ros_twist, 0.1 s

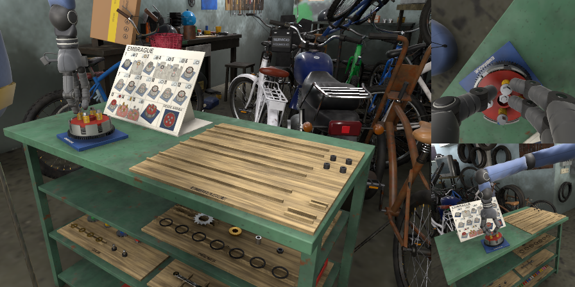R 731 181 117, 1 0 -100, 96 29 1, 18, tips 0 -21 176, 15 19 178, -15 19 178. Base. Camera -171 -511 403, 90 24 -37, 25 -97 0

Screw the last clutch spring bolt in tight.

twist: {linear: {x: 0.010, y: -0.005, z: 0.002}, angular: {x: -0.02, y: -0.02, z: 1.83}}
gripper: {position: 0.018}
thumb: {thumb_x: 0.000, thumb_y: 0.000, thumb_z: 0.000}
index: {index_x: 0.000, index_y: 0.000, index_z: 0.000}
middle: {middle_x: 0.000, middle_y: 0.000, middle_z: 0.000}
cmd_vel: {linear: {x: 0.000, y: 0.000}, angular: {z: 0.00}}
